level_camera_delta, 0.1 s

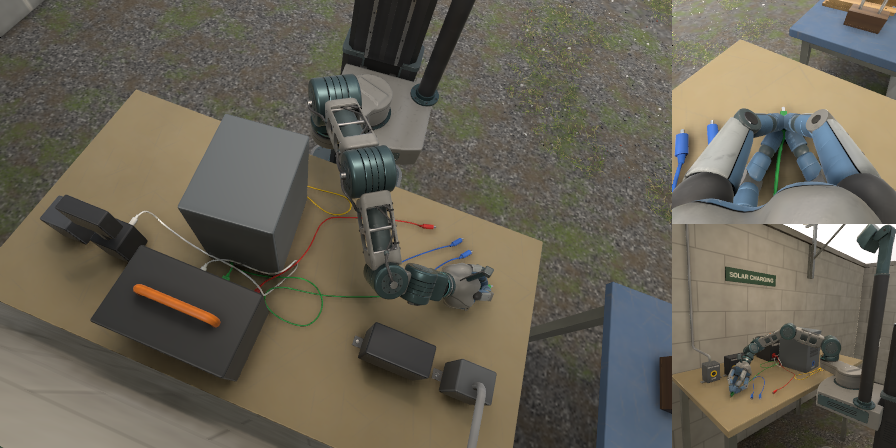R 448 891 253, 81 57 15, -27 58 -77, 6, tips 0 -10 158, 10 0 158, 0 15 157, -15 0 156. Base. Camera 922, 8 90 42, 100 -9 0

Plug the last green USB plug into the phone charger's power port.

R500487500500500500494t500506497i490500495m500495497r504500498 B500500500
